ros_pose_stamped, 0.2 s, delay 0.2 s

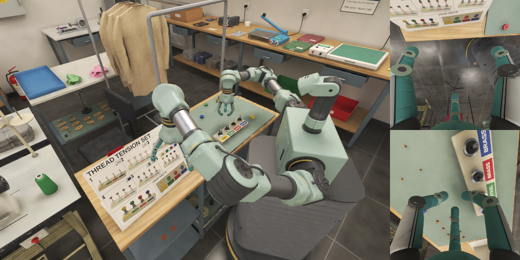R 385 -367 912, 0 0 -100, -10 99 0, 32, tips 0 -24 147, 20 12 147, -21 12 146. L 503 214 1125, 0 0 -100, -9 -100 0, 142, tips 0 82 147, 71 -41 147, -71 -41 147. Base. Camera 306 666 1664, 20 -73 -66, -97 -24 -3
right_pose: {position: {x: 0.3850, y: -0.3673, z: 0.9117}, orientation: {x: -0.052, y: 0.999, z: 0.002, w: 0.001}}
right_gripper: {position: 0.0316}
right_thumb: {thumb_x: 0.0000, thumb_y: -0.0239, thumb_z: 0.1465}
right_index: {index_x: 0.0203, index_y: 0.0117, index_z: 0.1466}
right_middle: {middle_x: -0.0209, middle_y: 0.0120, middle_z: 0.1461}
left_pose: {position: {x: 0.5027, y: 0.2139, z: 1.1251}, orientation: {x: -0.999, y: 0.046, z: 0.001, w: 0.000}}
left_gripper: {position: 0.1421}
left_thumb: {thumb_x: 0.0000, thumb_y: 0.0820, thumb_z: 0.1466}
left_index: {index_x: 0.0711, index_y: -0.0410, index_z: 0.1465}
left_middle: {middle_x: -0.0711, middle_y: -0.0410, middle_z: 0.1465}
base: {forward: 0.0000, left: 0.0000, turn_left: 0.000}

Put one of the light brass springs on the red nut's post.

right_pose: {position: {x: 0.4233, y: -0.4784, z: 0.8970}, orientation: {x: -0.115, y: 0.993, z: -0.001, w: 0.002}}
right_gripper: {position: 0.0320}
right_thumb: {thumb_x: 0.0000, thumb_y: -0.0236, thumb_z: 0.1467}
right_index: {index_x: 0.0203, index_y: 0.0113, index_z: 0.1462}
right_middle: {middle_x: -0.0208, middle_y: 0.0113, middle_z: 0.1463}
left_pose: {position: {x: 0.5028, y: 0.2140, z: 1.1250}, orientation: {x: -0.999, y: 0.046, z: 0.000, w: 0.000}}
